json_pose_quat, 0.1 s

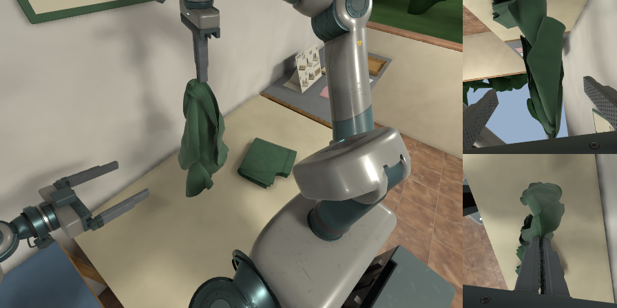R 520 -34 659, 0 0 -100, 98 -20 0, 4. L 460 257 477, 20 -94 -29, 98 21 0, 128. Base. Camera 58 263 955, 48 -45 -75, -64 -77 5
{"right": {"position": [0.520, -0.034, 0.659], "rotation": [0.000, -0.775, -0.632, 0.001], "gripper": 0.004}, "left": {"position": [0.460, 0.257, 0.477], "rotation": [0.462, 0.507, 0.624, -0.374], "gripper": 0.128}, "base": [0.000, 0.000, 0.000]}

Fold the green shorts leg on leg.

{"right": {"position": [0.520, -0.036, 0.662], "rotation": [0.000, -0.832, -0.555, 0.001], "gripper": 0.000}, "left": {"position": [0.461, 0.250, 0.464], "rotation": [0.456, 0.511, 0.625, -0.374]}}
